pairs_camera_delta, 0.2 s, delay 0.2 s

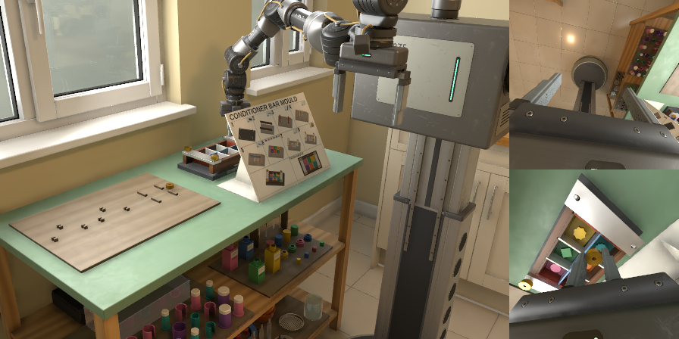R -76 -140 1849, -2 92 39, 98 -6 20, 27. L 207 -107 896, -2 92 38, -76 -27 60, 110. Base. Camera 693, 2 -92 -38

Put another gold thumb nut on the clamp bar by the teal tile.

R: position x=+2 y=-1 z=+0 rotation rx=+0.1 ry=-1.8 rz=-0.8 grip=-27 | L: position x=+1 y=-1 z=+1 | base forward=+0 left=+0 turn_left=+0.0
